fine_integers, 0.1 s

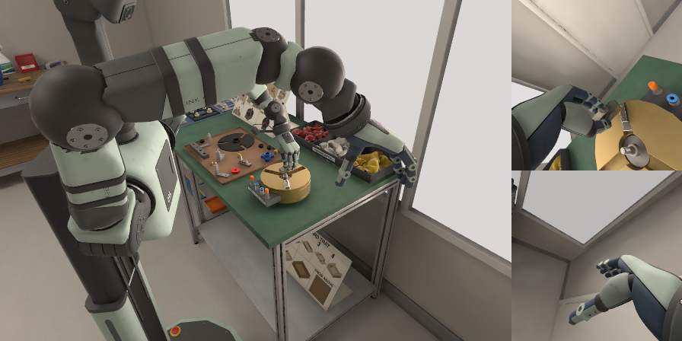R 524 -248 459, 0 0 -100, 100 0 0, 81, tips 13 -10 103, 18 89 104, 3 89 105, -11 90 102. L 463 300 147, 0 0 -100, -46 89 0, 15, tips 13 -24 105, 20 -52 106, 5 -51 106, -8 -36 47. Base. Camera 336 -665 762, 1 84 -54, 100 -6 -7
52379,-24839,45875,22210,22211,-26,8060,1254,-1027,10332,1775,8898,10428,331,8947,10526,-1055,8989,10218,46255,30008,14677,7397,-30516,33,1522,1256,-2393,10455,1971,-5220,10560,524,-5132,10563,-817,-3581,4745,0,0,0

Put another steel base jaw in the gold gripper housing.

52507,-24915,45792,22222,22224,-40,8060,1252,-1025,10333,1776,8897,10428,330,8946,10527,-1056,8988,10219,46884,30812,15506,7400,-30527,24,56,1273,-3881,10035,1896,-4694,10414,449,-4308,10231,-812,-3507,4788,0,3,-2
